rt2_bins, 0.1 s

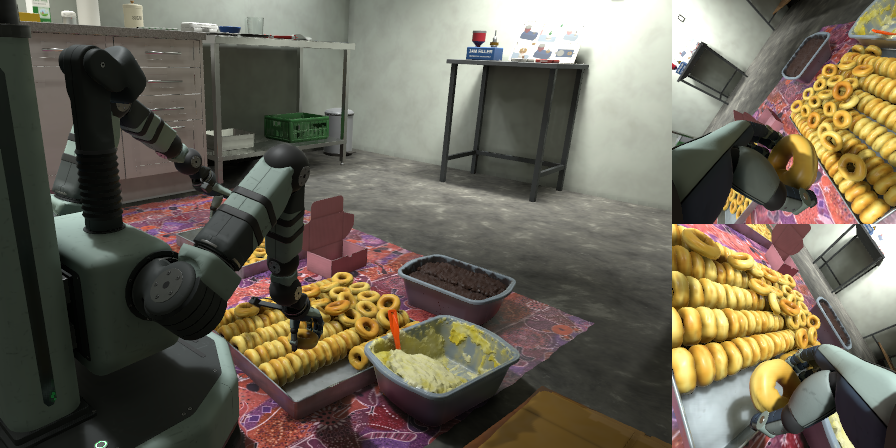R 456 -98 167, 0 0 -100, 98 21 0, 60, tips 13 3 104, 18 75 105, 3 76 105, -10 71 102. L 504 256 378, 1 0 -100, -100 9 -1, 60, tips 12 -3 104, 18 -76 105, 3 -76 105, -11 -71 102. Base. Camera -349 -869 834, 72 61 -31, 66 -75 4

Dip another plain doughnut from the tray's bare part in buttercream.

0 141 113 128 129 131 129 75 128 128 128 128 128 128 128 128 128 128 128 128 128 128 128 128 128 128 74 128 128 128 128 128 128 128 128 128 128 128 128 128 128 128
